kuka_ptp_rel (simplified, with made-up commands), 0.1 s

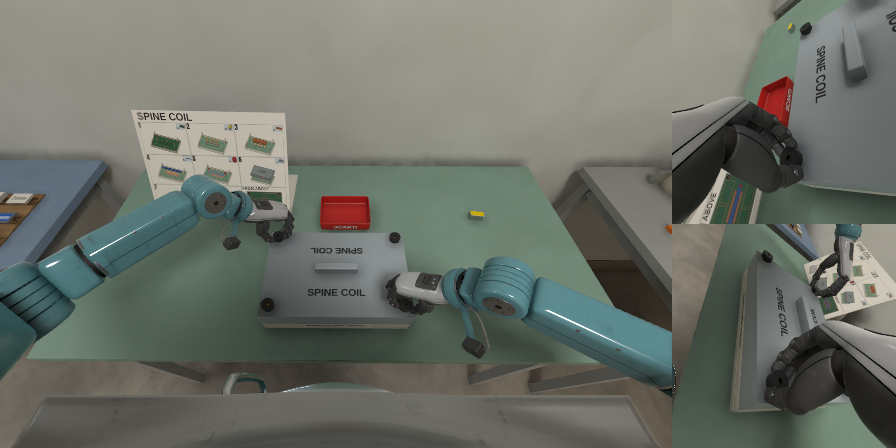R joints 15 53 -51 126 41 -52 0, 305 -149 104, 0 -1 -100, 54 84 -1, 19, tips 16 30 124, 24 64 125, 6 65 125. L joints 44 37 -59 87 64 -51 -18, 484 146 104, 0 1 -100, -57 82 1, 19, tips 14 -29 124, 24 -62 125, 6 -64 125. Torso joints 459. Base. Head 0 53. Camera 101 0 667, 60 0 -80, 0 -100 0

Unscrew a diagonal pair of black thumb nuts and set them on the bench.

R: PTP_REL {A1 4.76, A2 -0.52, A3 -2.90, A4 -3.48, A5 10.26, A6 -1.79, A7 -14.02}
R: GRIP(4.1)
L: PTP_REL {A1 -2.76, A2 -1.26, A3 1.84, A4 3.24, A5 -11.47, A6 -3.75, A7 14.73}
L: GRIP(4.3)
